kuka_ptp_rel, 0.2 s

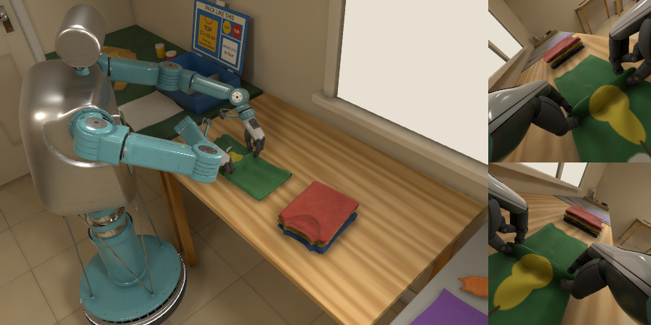R joints 78 21 -100 110 35 -112 162, 475 -119 23, 29 10 -95, 39 -92 2, 0, tips 16 37 122, 16 58 124, 7 45 63. L joints 82 -1 -88 38 107 -49 -38, 595 -67 24, -14 -8 -99, -39 92 -2, 0, tips 16 -37 123, 17 -56 124, 6 -45 62. Torso joints 239. Base. Camera 196 -1210 989, 23 73 -64, 93 -35 -7

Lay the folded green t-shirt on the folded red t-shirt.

R: PTP_REL {A1 0.21, A2 0.11, A3 0.37, A4 0.41, A5 0.28, A6 -0.42, A7 -0.15}
R: SET_thumb({thumb_x 0.2, thumb_y 1.6, thumb_z 0.1})
L: PTP_REL {A1 0.30, A2 0.21, A3 0.04, A4 0.54, A5 -0.18, A6 -0.16, A7 0.54}
